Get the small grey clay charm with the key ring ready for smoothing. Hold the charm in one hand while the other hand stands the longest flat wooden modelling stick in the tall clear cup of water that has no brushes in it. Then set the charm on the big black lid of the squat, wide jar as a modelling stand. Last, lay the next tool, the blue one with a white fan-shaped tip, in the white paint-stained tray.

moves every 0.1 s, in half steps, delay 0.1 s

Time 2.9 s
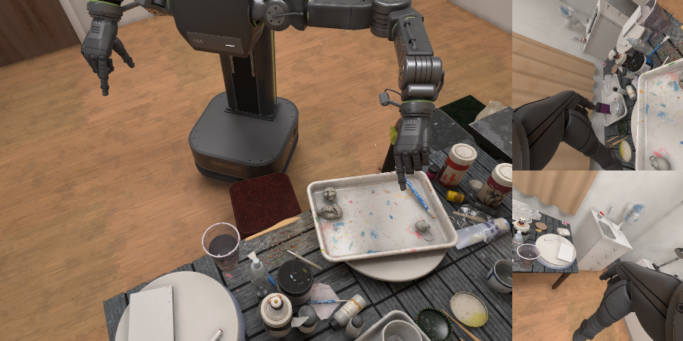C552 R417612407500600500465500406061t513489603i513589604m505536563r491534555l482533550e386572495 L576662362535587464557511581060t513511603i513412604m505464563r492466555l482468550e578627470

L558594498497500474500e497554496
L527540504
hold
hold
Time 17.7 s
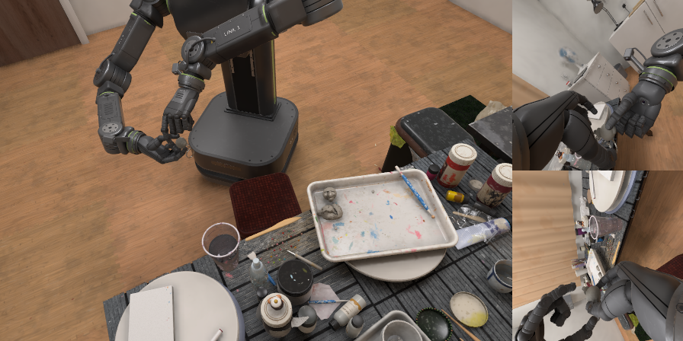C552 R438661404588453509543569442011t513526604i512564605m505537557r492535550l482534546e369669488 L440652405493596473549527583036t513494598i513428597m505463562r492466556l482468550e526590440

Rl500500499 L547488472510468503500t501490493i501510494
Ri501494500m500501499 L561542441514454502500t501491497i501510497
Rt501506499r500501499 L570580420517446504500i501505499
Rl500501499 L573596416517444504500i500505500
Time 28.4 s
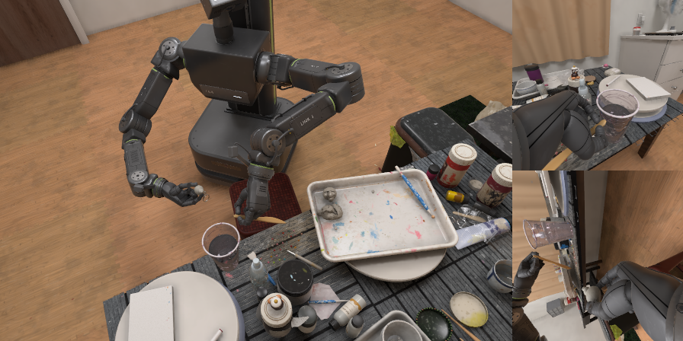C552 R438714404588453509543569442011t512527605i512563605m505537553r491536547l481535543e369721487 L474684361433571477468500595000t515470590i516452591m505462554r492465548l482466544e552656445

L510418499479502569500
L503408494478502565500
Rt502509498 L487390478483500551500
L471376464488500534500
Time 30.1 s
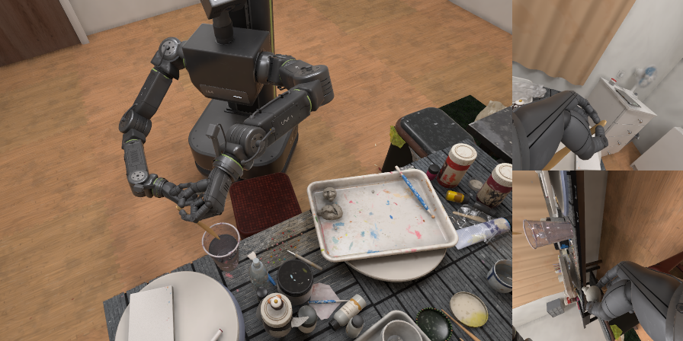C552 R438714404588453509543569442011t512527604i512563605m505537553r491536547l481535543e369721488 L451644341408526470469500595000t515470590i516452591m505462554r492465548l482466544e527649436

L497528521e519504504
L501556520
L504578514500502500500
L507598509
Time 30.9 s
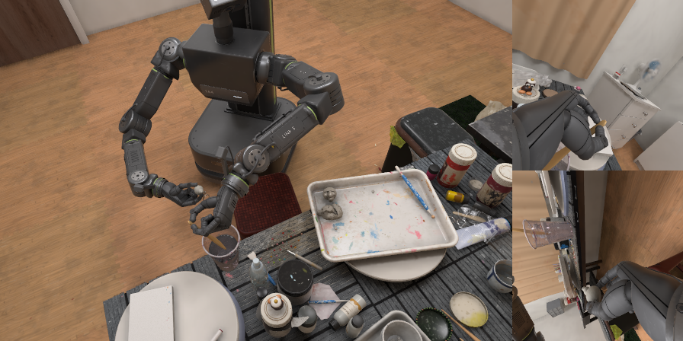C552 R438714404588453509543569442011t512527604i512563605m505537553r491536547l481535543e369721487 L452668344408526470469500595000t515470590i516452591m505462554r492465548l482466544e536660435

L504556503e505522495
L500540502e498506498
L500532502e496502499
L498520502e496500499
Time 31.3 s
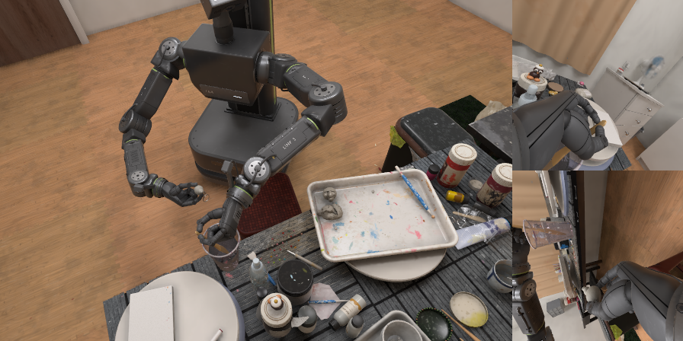C552 R438714404588453509543569442011t512527604i512563605m505537553r491536547l481535543e369721488 L453678344408526470469500595000t515470590i516452591m505462554r492465548l482466544e537663434

Le496500499
hold
hold
hold
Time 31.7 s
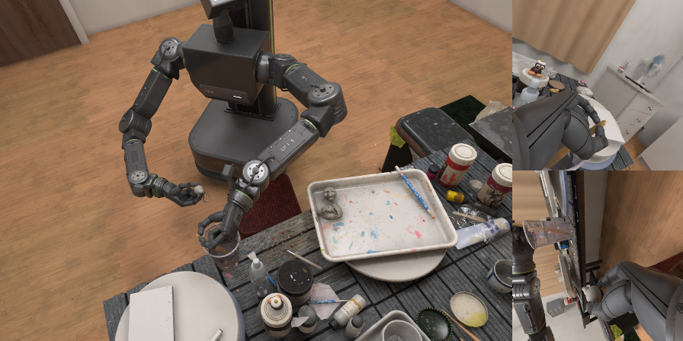C552 R438714404588453509543569442011t512527604i512563605m505537553r491536547l481535543e369721488 L453680344408526470469500595000t515470590i516452591m505462554r492465548l482466544e536663434

Lt500498500
L500498502t500499500i500501499
Lt500501500i500499500
Lt500501499i500498500
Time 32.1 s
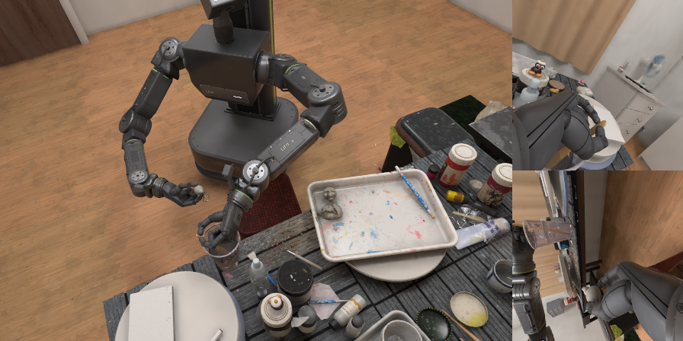C552 R438714404588453509543569442011t512527604i512563605m505537553r491536547l481535543e369721488 L453680344408526470469500595000t515470591i516452591m505462554r492465548l482466544e536663434

Lt500502499i500497500
Lt500505500i499494500m500501502r500500502l500500501
Lt499510501i498490500m500501505r500502503l500501503
Lm500501506r500503503
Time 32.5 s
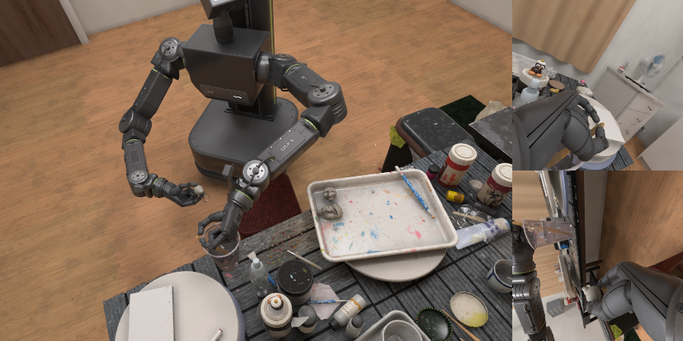C552 R438714404588453509543569442011t512527604i512563605m505537553r491536547l481535543e369721488 L453680344408526470469500595006t515474590i515448591m505463555r492465549l482466544e536663434

Lm500500505r500502503l501502503
Li500498500m500500503r500500502l501501502
Lt500501499r500500502l501501502
Lm500500501
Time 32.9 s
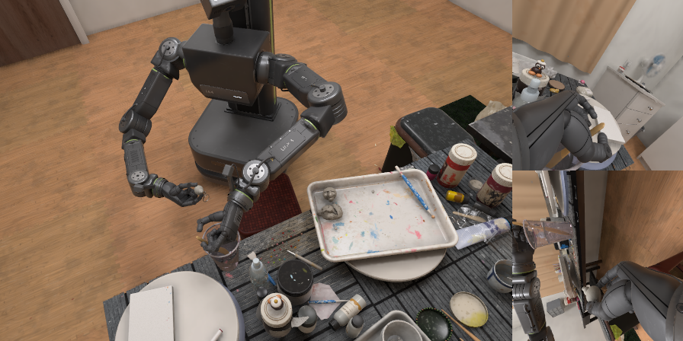C552 R438714404588453509543569442011t512527604i512563605m505537553r491536547l481535543e369721488 L453680344408526470469500595016t514481591i514441591m505464561r492467553l482468548e536663434

L502496502r500500502l500500501
L511488505
L521476509
L530462512r500499501l500499501
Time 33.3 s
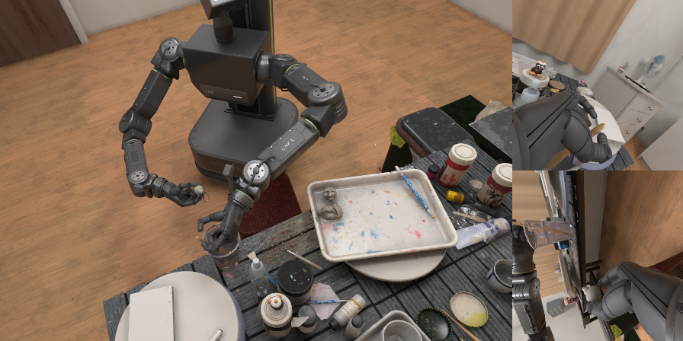C552 R438714404588453509543569442011t512527604i512563605m505537553r491536547l481535543e369721488 L454679345408526470469500595017t514481590i514440591m505464562r492467555l482468549e538661435

L536448513
L534434512
L530426512e504438530
L524430511e499446526
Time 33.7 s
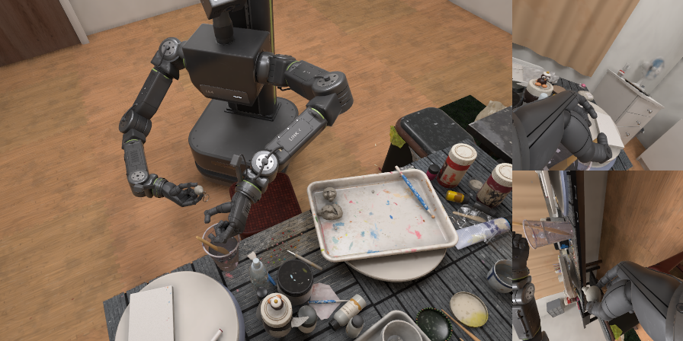C552 R438714404588453509543569442011t512527604i512563605m505537553r491536547l481535543e369721488 L459670346408526470469500595017t514481590i514440591m505464562r492466556l482467550e540653440

L519444508
Rt502508498 L511466505
hold
hold
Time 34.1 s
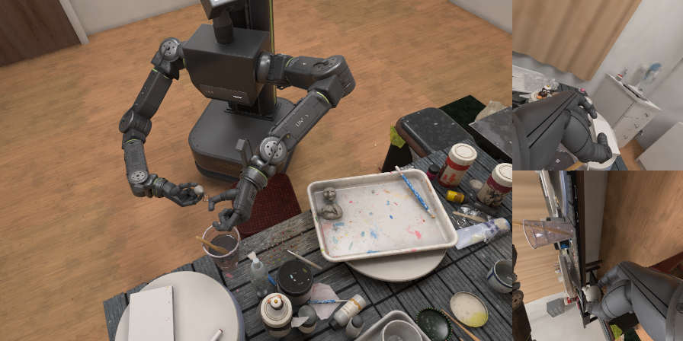C552 R438714404588453509543569442011t513527604i512563605m505537553r491536547l481535543e369722487 L462662347408526470469500595017t514481590i514440591m505464562r492466556l482467550e540647443

L500498502
hold
hold
hold
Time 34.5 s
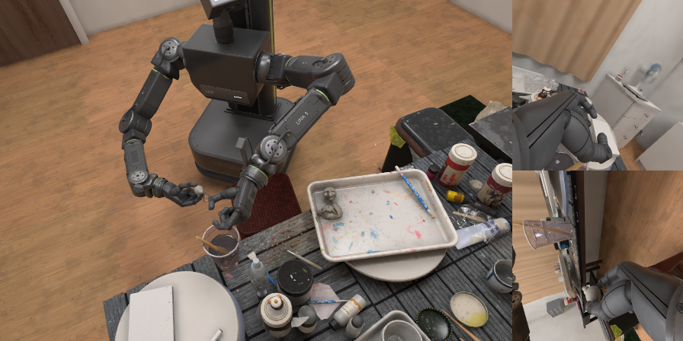C552 R438714404588453509543569442011t514527604i512563605m505537553r491536547l481535543e369722487 L462661347408526470469500595017t514481590i514440591m505464562r492466556l482467550e540647443

Lt500501503i499497504
Lt500508510i498489511
Lt501520514i498478513
Lt500526510i500476508
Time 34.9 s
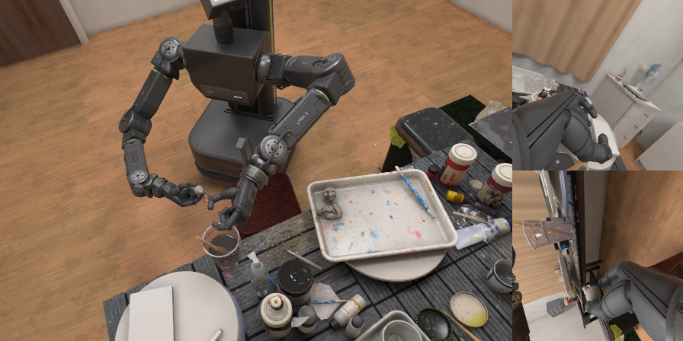C552 R438714404588453509543569442011t514527604i512563605m505537553r491536547l481535543e369722487 L462661347408526470469500595025t514486597i512432600m505464562r492466556l482467550e540647443

Lt500521503i501485502
Lt498511499i501493499
hold
hold
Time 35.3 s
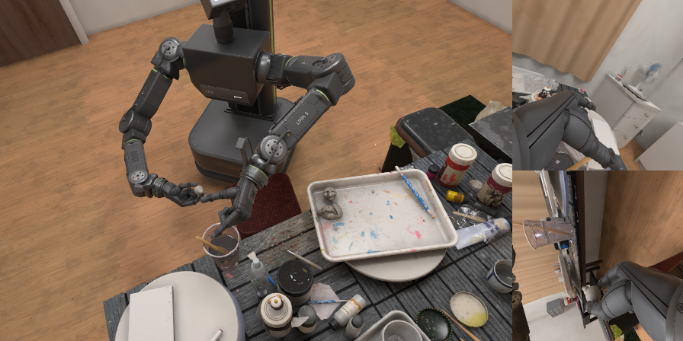C552 R438714404588453509543569442011t514527604i512563605m505537553r491536547l481535543e369722487 L462661347408526470469500595060t513510603i513412604m505464562r492466556l482467550e540647443

Rt500508498 L494506519497504490500t500494501i500502501
L487516538493508477500t500489501i500508501
L476528564489514461500t500488501i500511501
L468538581485520450500t500488500i500512500
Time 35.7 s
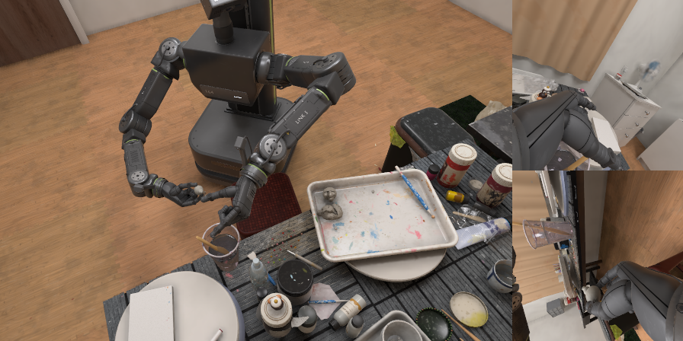C552 R438714404588453509543569442011t513527604i512563605m505537553r491536547l481535543e369722487 L461663351410532472472505596049t513502605i513417605m505464562r492466556l482467550e541645445

L464546594482524440500t500488500i500512500
L463550600481524436500t500498500i500503500
L461552604481524434500t500492500i500508500m500500499r500500498l500500499e490458528
L459552604481524434500t500496500i500504500m500500501r499500500l501500500e490472517
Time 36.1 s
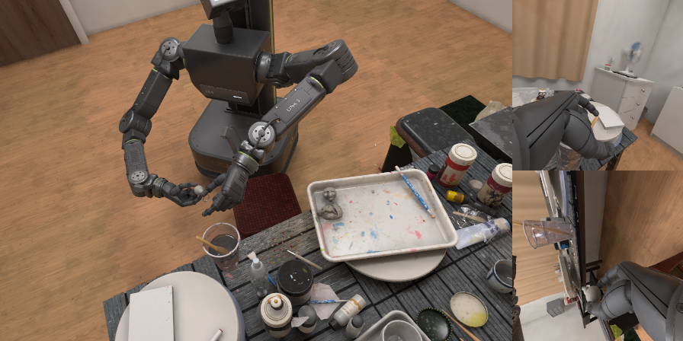C552 R438714404588453509543569442011t513527604i512563605m505537553r491536547l481535543e369722487 L456672366422559478489522597034t513493605i513428605m505464562r492466556l482467550e541637450

L459554604481526434500t500497500i500504500l500500501e491484507
L457554605483526434500i500502500m500500501r500500501l500500501e486490500
L459554604483526434500t500496499i500507499m500500498r500500499l500500499e479494493
L457554605483526434500t500499500i500502500m500500499r501500500l500500499e472498486
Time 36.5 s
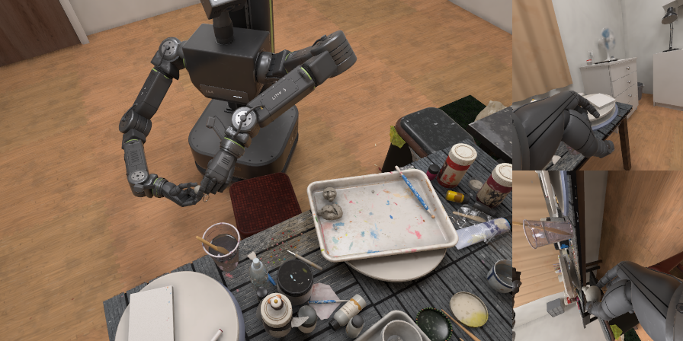C552 R438714404588453509543569442011t513527604i512563605m505537553r491536547l481535543e369721487 L449682384447583479513532594028t513489605i513434605m505464563r491466556l482467550e539635451

L457556605481526434500i500498500e461502479
L459558602481526436500m500500501r500500501l500500501e450506472
L463568586484522444500t500501500i500498500e444518461
L468580561488518455500e443534451
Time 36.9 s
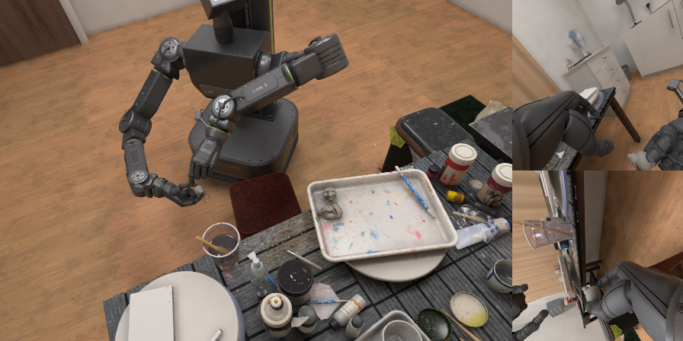C552 R438714404588453509543569442011t513527604i512563605m505537553r491536547l481535543e369722487 L443693401479595475539531586027t513488605i513434605m505464562r492466556l482467550e532636446

L477586527494512471500e458558443
L486584502496506486500e473566449
L492572489e485556462
L496556486e488542473
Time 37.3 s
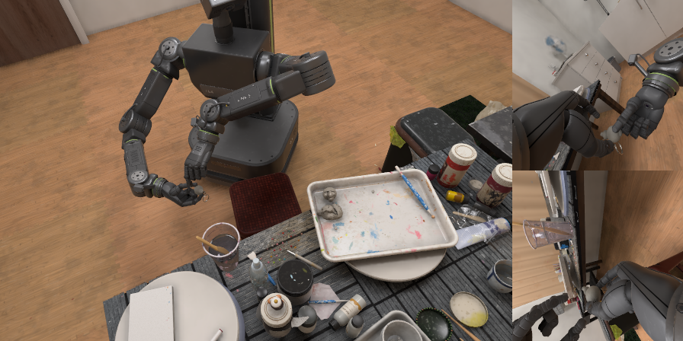C552 R438714404588453509543569442011t513527604i512563605m505537553r491536547l481535543e369721487 L440707406493596472550527582027t513488605i513433605m505464562r492466556l482467550e526645438

L497534490
L499516496
hold
hold
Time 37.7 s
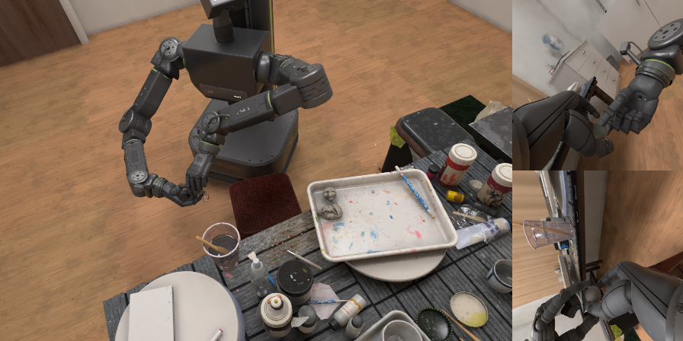C552 R438714404588453509543569442011t513527604i512563605m505537553r491536547l481535543e369721488 L439713404493596472550528582027t513488605i513433605m505464562r492466556l482467550e525648436

hold
Lt500495500i500505500
hold
Lt500495500i500505500
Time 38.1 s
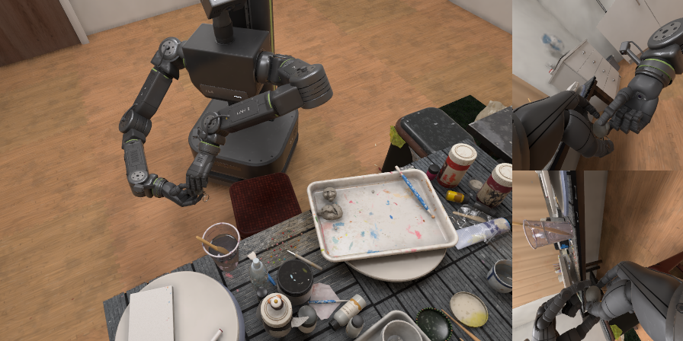C552 R438714404588453509543569442011t513527604i512563605m505537553r491536547l481535543e369721488 L440713404493596472550528582024t513486605i513436605m505464562r492466556l482467550e525648436

Lt500495500i500504500
Lt500496500i500504500
Lt500496500i500504500
Rt499508498 Lt500496500i500504500
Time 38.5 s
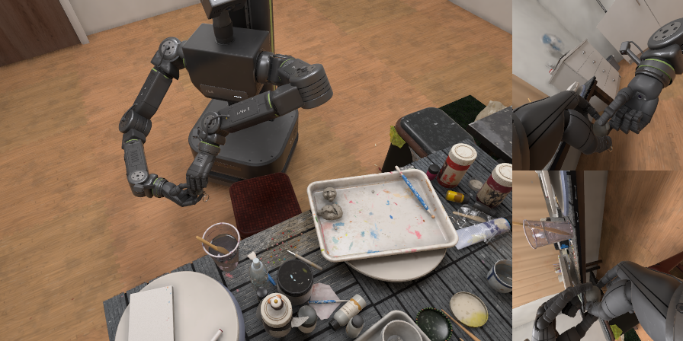C552 R438714404588453509543569442011t513527604i512563605m505537553r491536547l481535543e369721488 L440713404493596472550528582016t513481605i513441605m505464562r492466556l482467550e525648436

Lt500495500i500499500
Lt500499500i500501500
Lt500496499i500505499m500500499r500500499l500500499
Lt500492498i501511498m500500497r500500497l501500498
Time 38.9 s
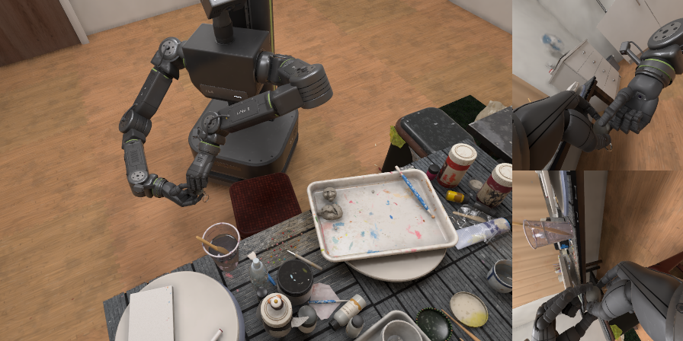C552 R438714404588453509543569442011t512527604i512563605m505537553r491536547l481535543e369721488 L440713404493596472550528582014t513479605i513441605m505464562r492466556l482467550e525648436

hold
Lt500490498m500500497l501500498
Lm500500497r500500498l501500498
Lr500500498
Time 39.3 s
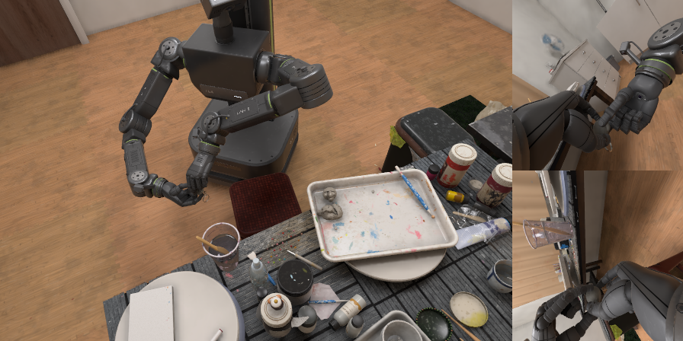C552 R438714404588453509543569442011t512527605i512563605m505537553r491536547l481535543e369721487 L440713404493596472550528582012t513478605i513443605m506463559r492466553l483467548e525648436

Lt501491498m500500497r500500498l500500498
Rt502508498
Lm500500497r500500498l500500498
Rt501506498i501493499
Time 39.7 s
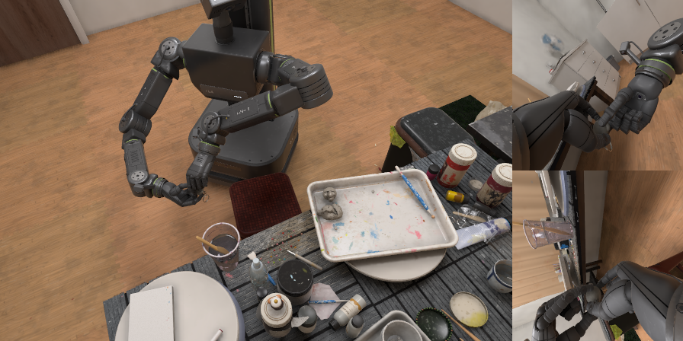C552 R438714404588453509543569442011t512527605i512563605m505537553r491536547l481535543e369721487 L440713404493596472550528582012t513478605i513443605m506463555r492466551l482467546e525648436

Rt500502500i500498500
Rt499500500i500501500 Lm500499499r500499498l500499499
Rt499499500i500501500
Rt500498500i500502500
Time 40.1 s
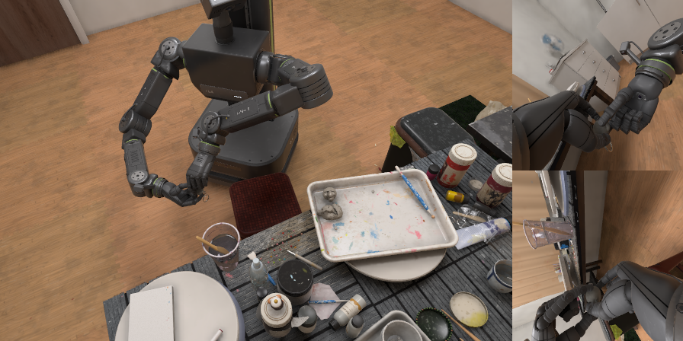C552 R438714404588453509543569442013t512526605i512564605m505537553r491536547l481535543e369721488 L440713404493596472550528582012t513478605i513443605m506463553r492466549l482466544e525648436

Rt500497500i500502500
Rt500493500i500505500m500500501r500499501l500500501 Lr499499499l500499499
Rt500488500i500505500m500499505r500500501l501499503
Ri500503500m500500505r500498503l500499502
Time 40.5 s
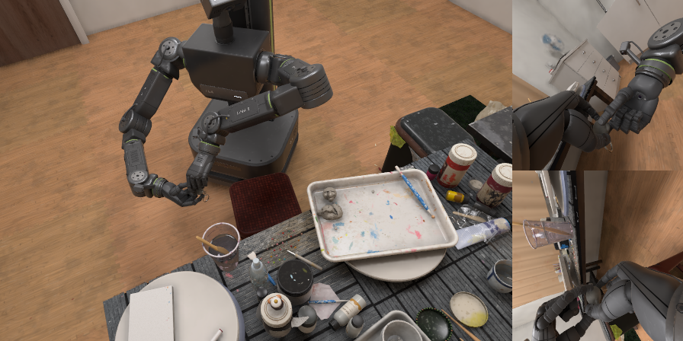C552 R438714404588453509543569442020t512521605i512568605m505537553r491536548l481535544e369721488 L440713404493596472550528582013t513478605i513443605m506462553r492465548l482465543e525648436

Rt501493500i500499500m500500505r500498506l501499504
Ri500497500m500500505l500500503
Rr500500503
Rm500500503r500500502l500500501
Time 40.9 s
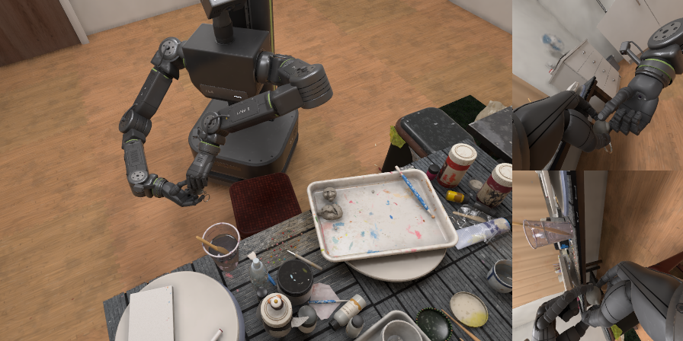C552 R438714404588453509543569442028t512512605i512568605m505537560r491534554l482534548e369721488 L440713404493596472550528582013t513478605i513443605m506462553r491465547l482465543e525648436

Rl500500501
R496500503
R482508500l501500501
R462520499 L500496502
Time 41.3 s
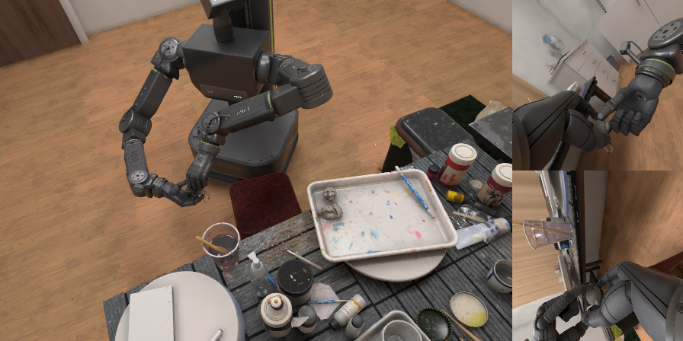C552 R438714404588453509543569442028t513512605i512567605m505537562r491534555l481534549e369721488 L440713404493596472550528582013t513478605i513443605m506462553r491465547l482465543e525648436

R443530495 L503476506
R435534495l500499501 L510452503500500498500
R437532494 L533434477499500492500
R447526495 L557430446496502486500
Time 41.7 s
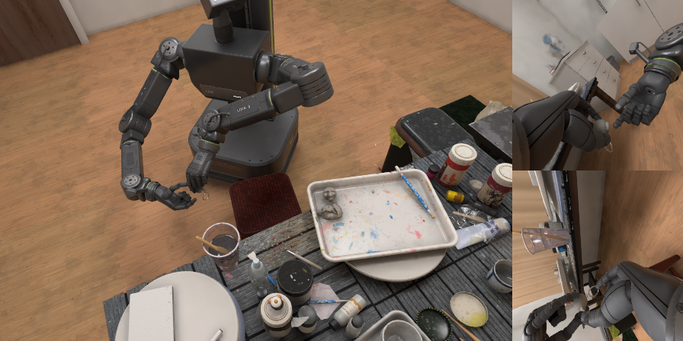C552 R428719403588453509543569442028t513512605i512567605m505537562r491534555l482533550e369722489 L441708404494596472550527582013t513478605i513443605m506462553r491465547l482465543e528645439

R466516499 L578432417496502482500
L588434404495502480500e556496527
L593436397495502478500
R500500500 L595438395495502478500
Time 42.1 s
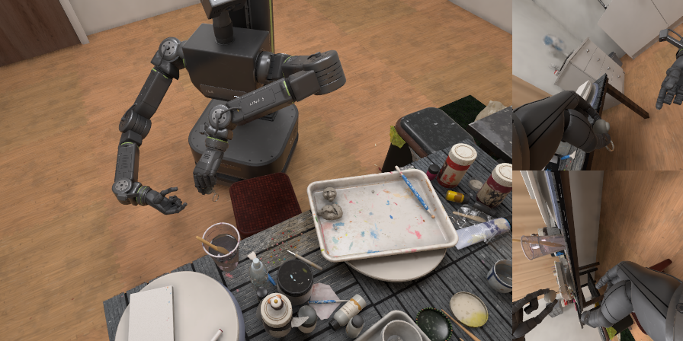C552 R422722403588453509543569442028t513512605i512567605m505537562r491534555l482533550e369722489 L454697390503595470554524581013t513478605i513443605m506462553r491465547l482465543e537643444

L595442395493504477500
L595444393493504477500
R500498502 L594452391493502477500
L596456390493502477500
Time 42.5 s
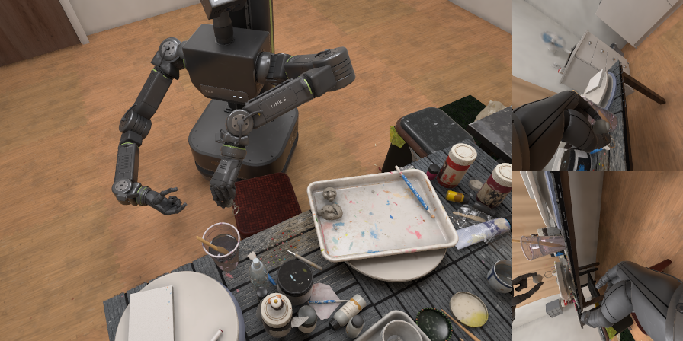C552 R423722403588453509543569442028t513512605i512567605m505537562r491534555l482533550e369722488 L470687372515593467558519579013t513478605i513443605m506462553r491465547l482465543e541643446

L598466388493502477500e491520481
L600472388493502475500
L600478386493502475500
L600478386493504475500
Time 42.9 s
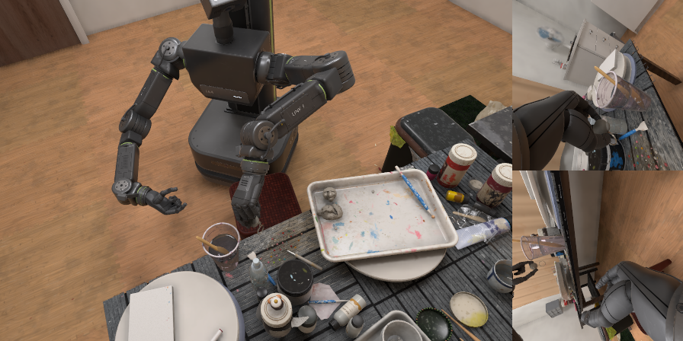C552 R423722403588453509543569442028t513512605i512567605m505537562r491534555l482533550e369722489 L488682352526590465561513578013t513478605i513443605m506462553r491465547l482465543e539647442

L596480388493504477500
L591484397493502477500
L570498420493502481500
L547512445494500487500
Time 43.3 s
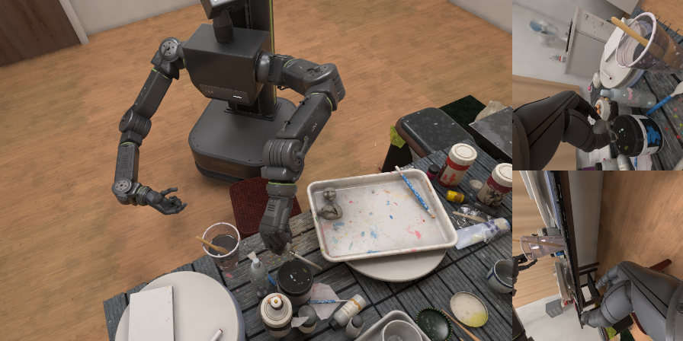C552 R423722403588453509543569442028t513512605i512567605m505537562r491534555l482533550e369722489 L505678334537585462564507576013t513478605i513443605m506462553r491465547l482465543e529653435

L524514471
L509508489497500496500
hold
L498500502498500498500
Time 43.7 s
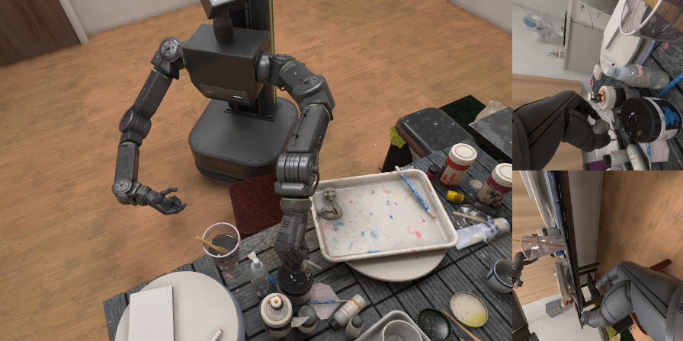C552 R423722403588453509543569442028t513512605i512567605m505537562r491534555l482533550e369722489 L510680328540582460565505576013t513478605i513443605m506462553r491465547l482465543e526655433

hold
hold
hold
L498514502
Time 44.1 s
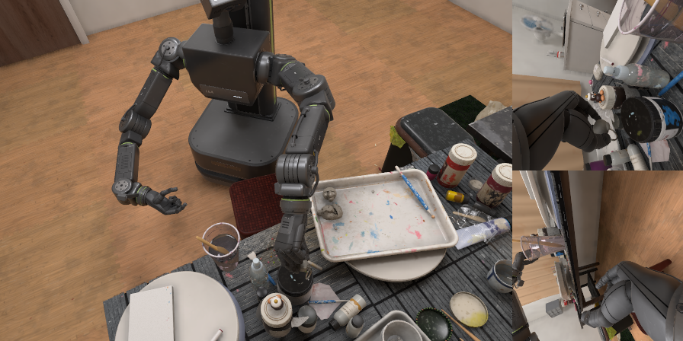C552 R423722403588453509543569442028t513512605i512567605m505537562r491534555l482533550e369722489 L509681328541582459565506576013t513478605i513443605m506462553r491465547l482465543e527655434

L497534504
L493548505500502500500
L487550508
L481542511
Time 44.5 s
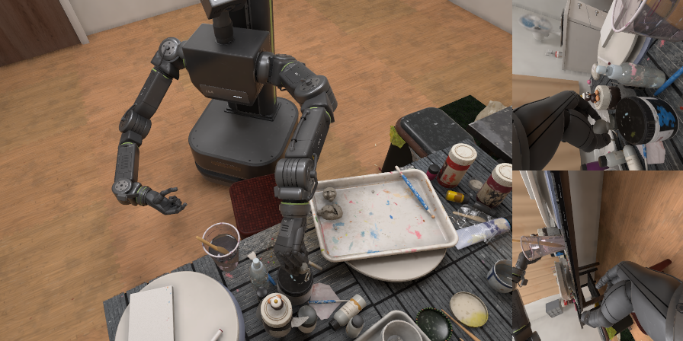C552 R423722403588453509543569442028t513512605i512567605m505537562r491534555l482533550e369722489 L509686328541582459565506576013t513478605i513443605m506462553r491465547l482465543e529657434

L480534513
L481528513
L485522512
L491512507502500500500
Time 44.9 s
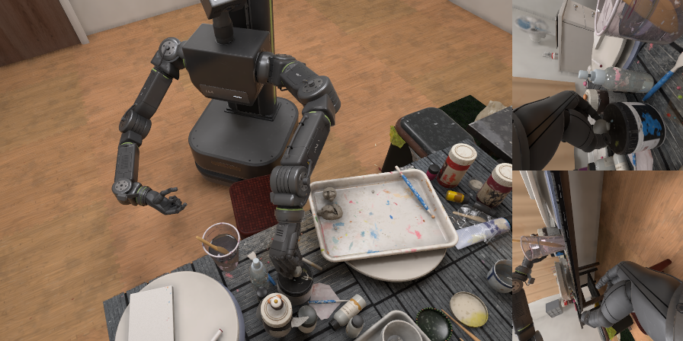C552 R423722403588453509543569442028t513512605i512567605m505537562r491534555l482533550e369722489 L506693330540582459565506576013t513478605i513443605m506462553r491465547l482465543e531657434

L495504505
hold
hold
hold
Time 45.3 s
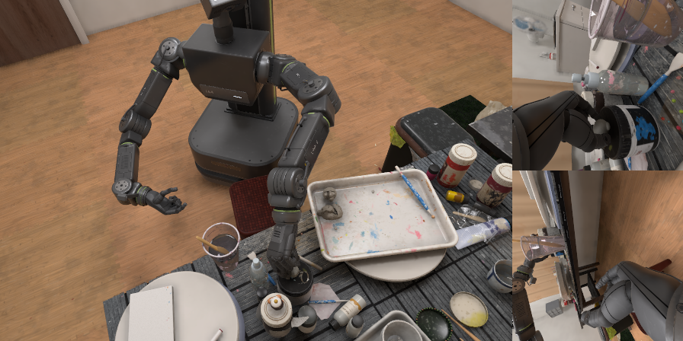C552 R423722403588453509543569442028t513512605i512567605m505537562r491534555l482533550e369722489 L505694330541582460565505576013t513478605i513443605m506462553r491465547l482465543e531657434

hold
Lt501493498i501507498r500499499
Lt500498500i500502500r500499500
Lt500501500i500499500r500501500
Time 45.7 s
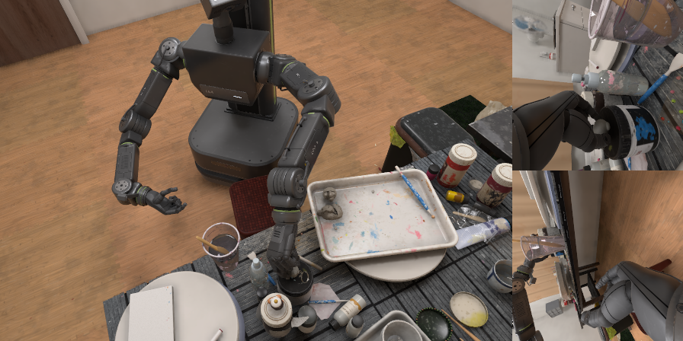C552 R423722403588453509543569442028t513512605i512567605m505537562r491534555l482533550e369722489 L505694330541582460565505576013t513478605i513443605m506462553r491464547l482465543e531657434

Lt500501500i500499500r500501500
Lt500502500i500498500
Lt500502500i500498500
Lt500506500i500495500m500500501r500500501l500500501
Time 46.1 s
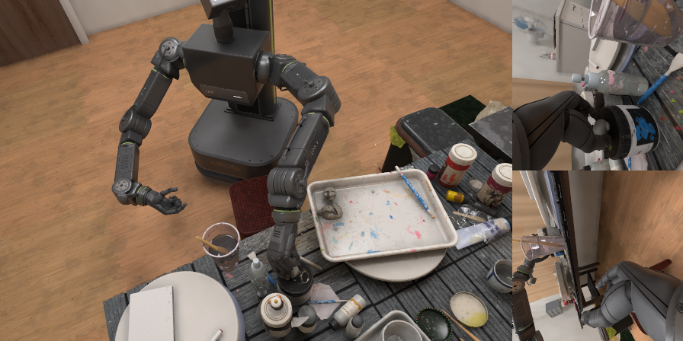C552 R423722403588453509543569442028t513512605i512567605m505537562r491534555l482533550e369722489 L505694330541582460565505576016t513480605i513441606m506462553r491465547l482465543e531657434

Lt500508500i500493500m500501505r500501503l500500502
Lm500501506l500501503
Lm500501506r500501505l501502505
Lm500500504r500500504
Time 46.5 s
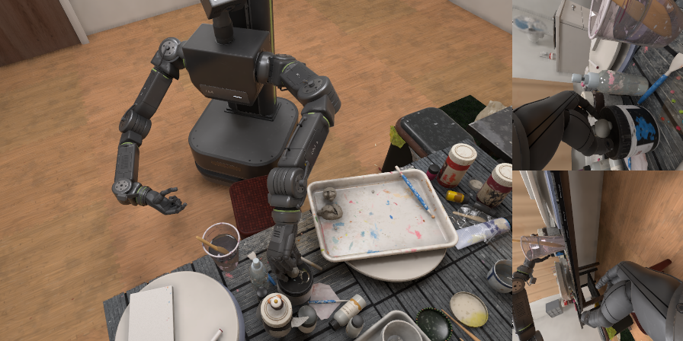C552 R423722403588453509543569442028t513512605i512567605m505537562r491534555l482533550e369722489 L505694330541582460565505576026t513487605i513434606m506464558r491466550l482466545e531657434

Lm500500503r500500503
Lr500500502
Lr500500502l500500501
Ll500500501
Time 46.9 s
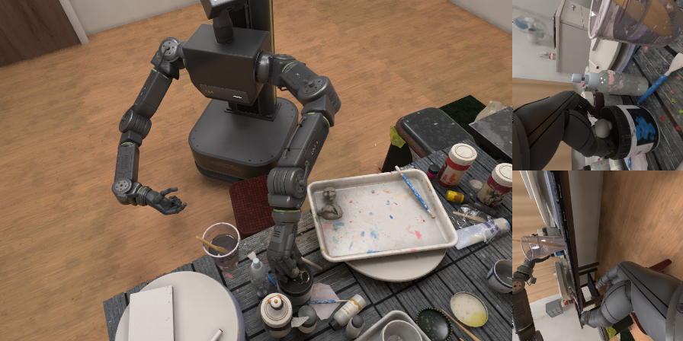C552 R423722403588453509543569442028t513512605i512567605m505537562r491534555l482533550e369722489 L505694330541582460565505576027t513488605i513433606m506464562r491467554l482467549e531657434

hold
L499496504
L497480506
L493460509
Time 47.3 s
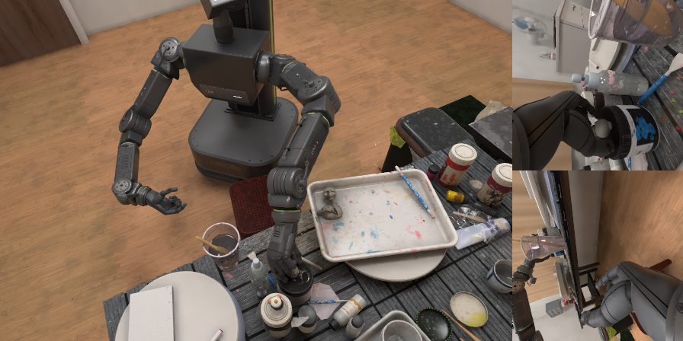C552 R423722403588453509543569442028t513512605i512567605m505537562r491534555l482533550e369722489 L505694330541582460565505576027t513488605i513433606m506464562r491466555l482467550e531657434

L489438511
L488428514
L490428513
L491438511
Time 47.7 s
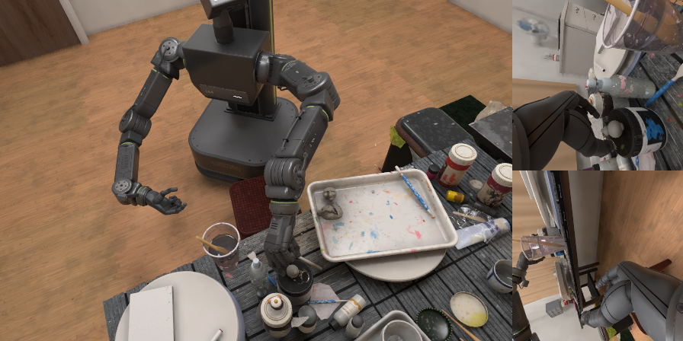C552 R423722403588453509543569442028t513512605i512567605m505537562r491534555l482533550e369722489 L503684332541582460565505576027t513488605i513433606m506464562r491466555l482467550e529653435

L495458507
hold
hold
hold
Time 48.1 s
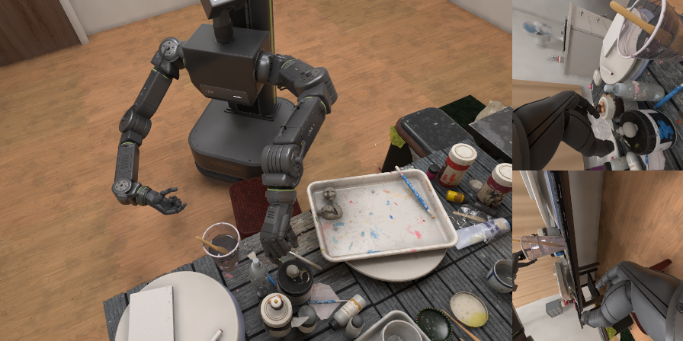C552 R423722403588453509543569442028t513512605i512567605m505537562r491534555l482533550e369722489 L502678333541582460565505576027t513488605i513433606m506464562r491466555l482467550e528651436

hold
Li500499500
Lt500505501i500493501
Lt500513500i500485500
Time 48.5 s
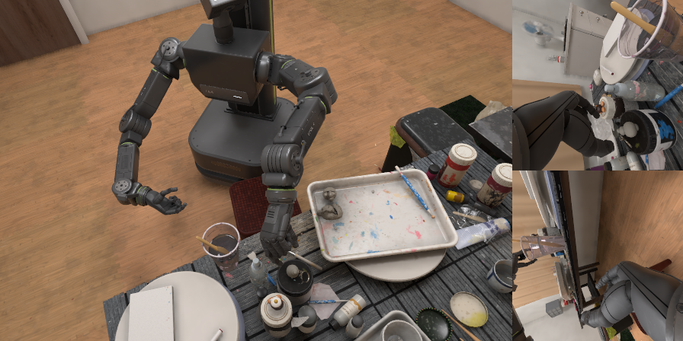C552 R423722403588453509543569442028t513512605i512567605m505537562r491534555l482533550e369722489 L502678333541582460565505576028t513489605i513433606m506464562r491466555l482467550e528651436

Lt500519499i500481499
Lt500517498i500485498
hold
hold
